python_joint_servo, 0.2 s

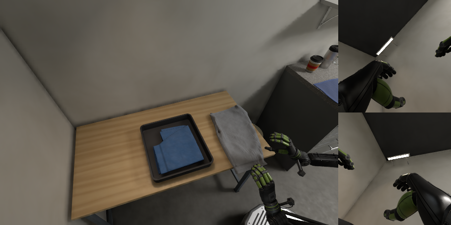R joints -14 29 -26 111 28 41 -12, 406 -118 186, 91 42 -3, 3 1 100, 67, tips 15 6 125, 21 88 125, 4 88 125, -12 89 122, -27 90 109. L joints -18 14 -22 111 7 36 -1, 405 71 185, 91 -41 -4, -4 0 -100, 67, tips 15 -6 124, 21 -88 125, 4 -88 126, -13 -89 121, -28 -90 109. Torso joints 454. Base. Camera 459 591 1029, 46 -48 -75, -76 -65 -4
right.servo_j([-0.252, 0.506, -0.461, 1.944, 0.490, 0.715, -0.212])
right.gripper.move(0.067)
right.move_thumb(0.015, 0.006, 0.125)
right.move_index(0.021, 0.088, 0.125)
right.move_middle(0.004, 0.088, 0.125)
right.move_ring(-0.012, 0.089, 0.122)
right.move_little(-0.027, 0.090, 0.109)
left.servo_j([-0.306, 0.236, -0.376, 1.930, 0.124, 0.622, -0.016])
left.gripper.move(0.067)
left.move_thumb(0.015, -0.006, 0.124)
left.move_index(0.021, -0.088, 0.125)
left.move_middle(0.004, -0.088, 0.126)
left.move_ring(-0.013, -0.089, 0.121)
left.move_little(-0.028, -0.090, 0.109)
torso.move(0.454)
base.move(0.000, 0.000, 0.000)

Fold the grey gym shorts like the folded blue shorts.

right.servo_j([-0.251, 0.506, -0.462, 1.941, 0.490, 0.719, -0.211])
right.move_thumb(0.015, 0.005, 0.125)
right.move_little(-0.028, 0.090, 0.109)
left.servo_j([-0.305, 0.236, -0.376, 1.930, 0.124, 0.622, -0.016])
left.move_thumb(0.015, -0.006, 0.125)
left.move_little(-0.028, -0.091, 0.109)
base.move(-0.001, 0.050, -0.117)
